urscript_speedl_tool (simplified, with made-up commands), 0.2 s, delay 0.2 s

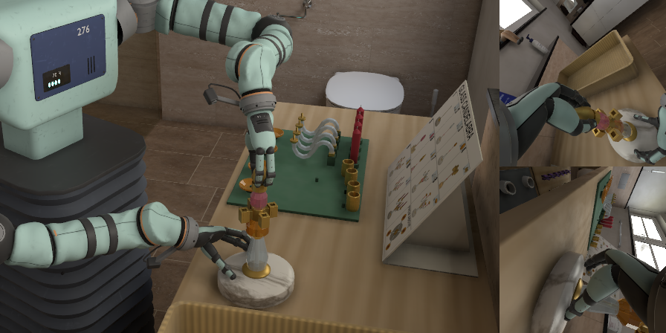R 0 781 1037, 74 59 -32, 45 -7 89, 79, tips 4 -6 104, 14 87 104, 3 85 105. L 31 576 1020, 0 100 1, -31 -1 95, 19, tips 14 -23 104, 20 -54 105, 5 -55 105. Base. Camera 818, 1 48 88, 100 -2 0

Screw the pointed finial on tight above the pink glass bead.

right: speedl(in_tool([0.000, 0.000, 0.000, 0.00, 0.00, 0.00]), a=5)
right: rq_move(7)
right: set_thumb([0.000, 0.000, 0.000])
right: set_index([0.000, 0.000, 0.000])
right: set_middle([0.000, 0.000, 0.000])
left: speedl(in_tool([-0.001, 0.002, 0.001, 0.02, -0.01, 1.48]), a=5)
left: rq_move(242)
left: set_thumb([0.000, 0.000, 0.000])
left: set_index([0.000, 0.000, 0.000])
left: set_middle([0.000, 0.000, 0.000])
set_base([0.000, 0.000, 0.00])
